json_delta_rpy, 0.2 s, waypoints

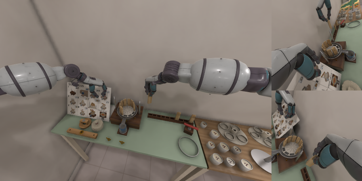R 691 -36 307, 3 1 -100, 85 53 3, 2, tips 21 46 153, 34 69 154, 9 69 154. L 682 338 264, 1 0 -100, -62 78 0, 20, tips 22 -38 153, 33 -78 154, 9 -78 155. Base. Head 6 38. Camera 155 9 746, 78 8 -62, 11 -99 0

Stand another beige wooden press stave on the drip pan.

{"right": {"position": {"x": -8.9, "y": 43.6, "z": 44.0}, "rotation": {"roll": 0.5, "pitch": 0.5, "yaw": 12.0}, "grip": 0.00, "thumb": {"thumb_x": 2.1, "thumb_y": 19.4, "thumb_z": -7.5}, "index": {"index_x": -1.9, "index_y": -9.6, "index_z": -3.6}, "middle": {"middle_x": -1.0, "middle_y": -9.8, "middle_z": -4.7}}, "left": {"position": {"x": -0.1, "y": 0.1, "z": -0.2}, "thumb": {"thumb_x": 0.0, "thumb_y": 0.0, "thumb_z": -0.1}, "index": {"index_x": 0.0, "index_y": -0.7, "index_z": -0.1}}, "base": {"forward": 0.0, "left": 0.2, "turn_left": 0.0}}
